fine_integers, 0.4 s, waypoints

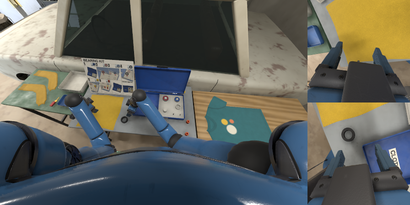R 417 164 133, 9 39 -92, 97 -25 -2, 78. L 435 444 143, 31 20 -93, -55 -76 -35, 78. Base. Head 0 60. Camera 97 0 793, 50 0 -87, 0 -100 0
41737,16365,13328,-22514,-17377,-4528,7798,43476,44366,14326,-26785,9065,-3438,7800,0,0,0,-19,10480

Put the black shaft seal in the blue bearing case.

39079,22630,14414,-20874,-18685,-4829,7798,43486,44363,14321,-26788,9069,-3443,7800,-2,8,1,-25,10481
